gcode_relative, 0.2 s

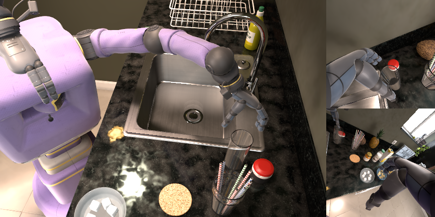R 450 8 1283, 0 0 -100, 100 0 0, 83, tips 17 -11 104, 26 92 107, 7 92 107. L 737 421 1104, 19 -26 -95, -58 -81 11, 83, tips 17 11 104, 26 -92 106, 7 -92 106. Camera 974 -29 1700, -53 39 -75, 60 80 -1

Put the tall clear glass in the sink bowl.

T1 G91 G1 X-0.2 Y-0.4 Z0.1
T2 G91 G1 X10.2 Y-3.6 Z-5.2 A-0.4 B0.0 C1.5 S82.6
